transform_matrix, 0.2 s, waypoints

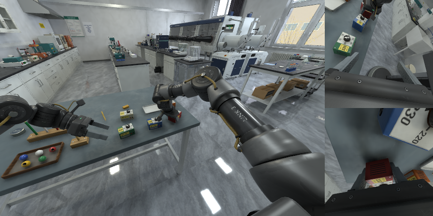R 685 -297 872, 28 -41 -87, 82 57 0, 60. L 543 102 1011, -12 -82 -56, -93 -11 36, 110. Head -19 34. Camera 134 -28 1370, 78 -27 -56, -32 -95 0
right matrix: -0.495 0.822 0.283 0.685 0.712 0.570 -0.411 -0.297 -0.499 -0.002 -0.867 0.872; gripper: 0.060
left matrix: 0.356 -0.926 -0.124 0.543 -0.565 -0.108 -0.818 0.102 0.744 0.361 -0.562 1.011; gripper: 0.110
head: -0.329 0.593

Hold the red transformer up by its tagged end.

right matrix: -0.495 0.822 0.282 0.685 0.712 0.570 -0.411 -0.297 -0.499 -0.002 -0.867 0.872; gripper: 0.050
left matrix: 0.355 -0.926 -0.124 0.542 -0.565 -0.108 -0.818 0.102 0.744 0.361 -0.562 1.011
